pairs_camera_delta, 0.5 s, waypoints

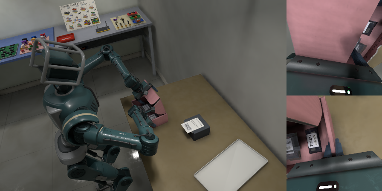R 66 185 1397, 56 44 70, 42 57 -70, 9. L 42 7 1448, 56 42 71, -70 69 15, 110. Base. Camera 1113, -12 -73 -67

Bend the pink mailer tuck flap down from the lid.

R: position x=+0 y=+6 z=+4 rotation rx=+0.0 ry=-0.3 rz=+0.2 grip=-9 | L: position x=-25 y=-9 z=-23 rotation rx=-5.7 ry=-7.5 rz=+9.6 | base forward=+0 left=+0 turn_left=+0.0
